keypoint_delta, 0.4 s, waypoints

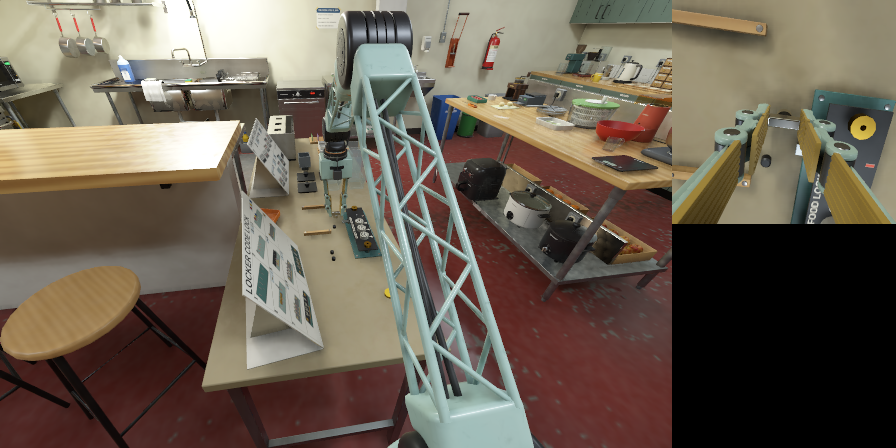R -1 634 975, 0 100 -1, 99 0 14, 35. Base. Head -31 36. Camera 680, 0 59 81, 100 0 0

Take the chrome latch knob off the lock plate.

R501508499533500506465501496 B500500500
